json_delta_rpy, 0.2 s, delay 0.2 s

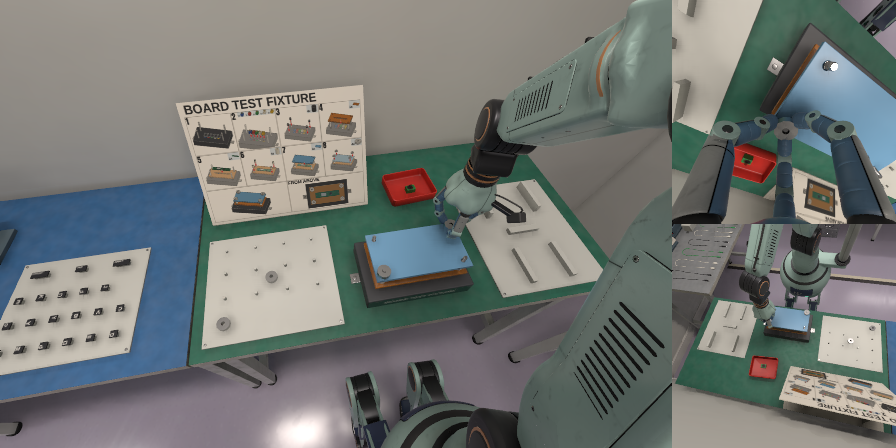R 357 -114 117, -1 0 -100, -3 100 0, 20, tips 0 -16 146, 17 9 146, -16 10 145. Base. Head -10 56. Camera 50 198 643, 55 -10 -83, -17 -98 0

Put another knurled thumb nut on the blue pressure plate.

{"arm": {"position": {"x": 0.1, "y": -0.2, "z": -0.1}, "rotation": {"roll": 0.1, "pitch": 0.0, "yaw": -25.8}, "grip": 0.04}}
